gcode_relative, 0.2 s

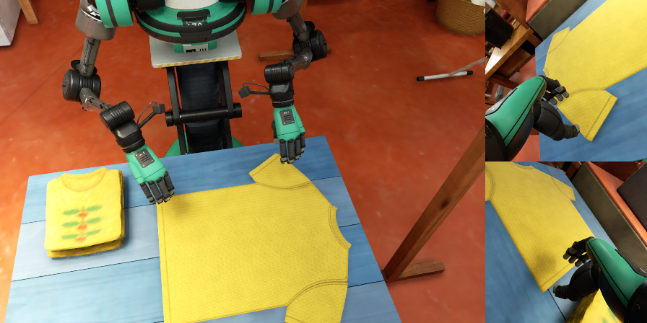R 476 -151 96, -1 1 -100, 87 50 0, 54, tips 15 13 125, 21 82 126, 4 81 125, -12 80 122, -27 82 109. L 405 194 89, -1 1 -100, -100 -9 1, 57, tips 15 -11 124, 21 -82 126, 4 -83 125, -12 -81 121, -27 -83 109. Base. Camera 1113 -51 988, -60 11 -79, 18 98 1

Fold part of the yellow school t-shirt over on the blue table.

T1 G91 G1 X0.1 Y-0.4 Z-14.1 A0.0 B0.0 C0.0 S45.9
T1 M100 (thumb) 0.0 2.8 0.0
T1 M100 (index) 0.0 -3.4 0.0
T1 M100 (middle) 0.0 -3.1 0.0
T1 M100 (ring) 0.0 -3.1 0.0
T1 M100 (little) 0.1 -4.5 0.3
T2 G91 G1 X-3.2 Y-3.1 Z-15.3 A0.0 B0.0 C0.0 S49.1
T2 M100 (thumb) 0.0 -2.2 0.0
T2 M100 (index) 0.0 4.5 0.0
T2 M100 (middle) 0.0 3.0 0.1
T2 M100 (ring) 0.0 2.1 0.0
T2 M100 (little) -0.1 1.5 0.1
